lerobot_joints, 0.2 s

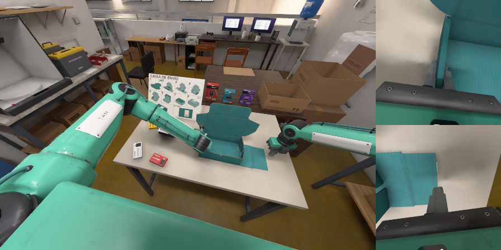R joints 96 50 -125 94 92 -59 35, 591 -346 62, 0 2 -100, 12 -99 -2, 0. L joints 85 17 -123 102 38 -65 109, 591 42 27, 56 2 -83, -1 -100 -3, 10. Torso joints 746. Base. Camera 133 18 677, 67 16 -73, 24 -97 0
{"right_j1.pos": 95.6, "right_j2.pos": 50.3, "right_j3.pos": -124.8, "right_j4.pos": 94.0, "right_j5.pos": 92.5, "right_j6.pos": -58.6, "right_j7.pos": 34.8, "right_grip.pos": 0, "left_j1.pos": 85.1, "left_j2.pos": 17.0, "left_j3.pos": -122.9, "left_j4.pos": 102.3, "left_j5.pos": 37.8, "left_j6.pos": -65.3, "left_j7.pos": 108.6, "left_grip.pos": 9, "t1.pos": 746.2, "forward.pos": 0.0, "left.pos": 0.0, "turn_left.pos": 0.0}

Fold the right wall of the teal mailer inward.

{"right_j1.pos": 93.4, "right_j2.pos": 49.7, "right_j3.pos": -124.8, "right_j4.pos": 91.5, "right_j5.pos": 91.9, "right_j6.pos": -57.7, "right_j7.pos": 39.6, "right_grip.pos": 0, "left_j1.pos": 84.5, "left_j2.pos": 16.5, "left_j3.pos": -123.4, "left_j4.pos": 101.9, "left_j5.pos": 36.3, "left_j6.pos": -66.2, "left_j7.pos": 109.6, "left_grip.pos": 8, "t1.pos": 745.9, "forward.pos": 0.0, "left.pos": 0.0, "turn_left.pos": 0.0}
